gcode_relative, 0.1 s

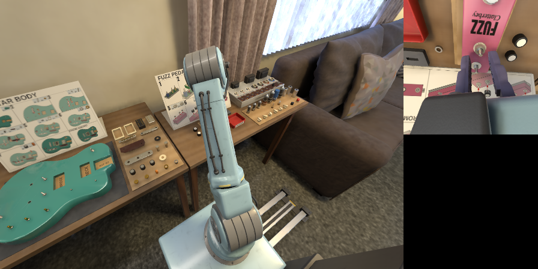R 523 -270 886, -1 1 -100, -32 95 1, 24. Camera 7 142 1446, 58 -37 -73, -54 -84 0

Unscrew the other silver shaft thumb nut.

G91 G1 X-0.9 Y0.9 Z-5.6 A0.0 B0.3 C-2.2 S24.3
